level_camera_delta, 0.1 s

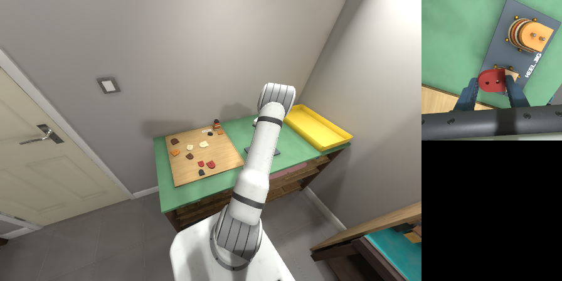R 325 653 692, 0 100 1, 72 1 -69, 43. Base. Head -25 45. Camera 1578, 0 71 71, 100 0 0

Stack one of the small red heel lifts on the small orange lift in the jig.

R550489499500531499490 B500500500 E500500
